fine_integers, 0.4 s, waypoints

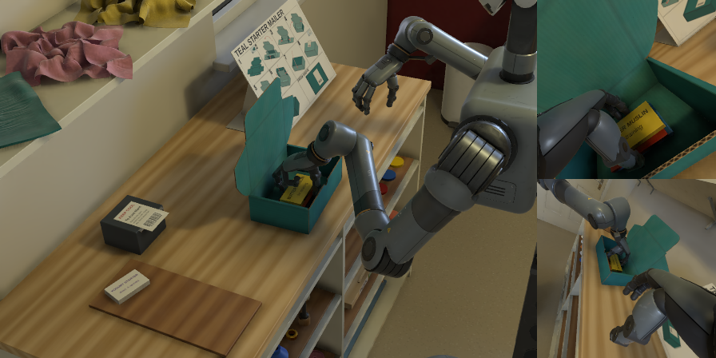R 439 -289 160, 6 6 -100, 60 80 8, 63, tips 17 7 124, 27 86 125, 6 87 124, -16 87 121. L 549 -9 41, 1 1 -100, -100 -3 -1, 74, tips 17 0 123, 28 -90 125, 6 -92 124, -13 -40 65. Base. Camera -134 1408 1248, 38 -70 -60, -89 -45 -5
43900,-28878,15960,9772,29481,1170,6348,1708,692,12379,2718,8644,12460,560,8737,12422,-1616,8673,12086,54918,-943,4064,-22445,21705,-16,7399,1692,-32,12349,2750,-8993,12477,560,-9170,12427,-1316,-4033,6464,0,0,0

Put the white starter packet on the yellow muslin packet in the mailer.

43876,-28871,15968,9771,29477,1170,6372,1715,663,12379,2729,8664,12460,560,8719,12420,-1632,8654,12086,54642,1359,11369,-22360,21791,-54,7262,1690,-293,12350,2750,-9093,12477,560,-9185,12428,-1326,-4062,6618,2,1,-1
